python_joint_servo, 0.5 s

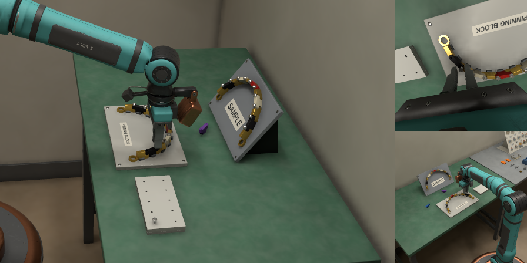R joints -3 -2 108 0 74 -13, 628 29 53, 0 0 -100, -28 96 0, 18. Camera 738 -1436 1027, 0 84 -54, 99 6 9
arm.servo_j([-0.051, -0.031, 1.879, 0.001, 1.294, -0.229])
arm.gripper.move(0.018)

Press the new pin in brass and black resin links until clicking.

arm.servo_j([-0.052, -0.035, 1.864, 0.001, 1.313, -0.228])
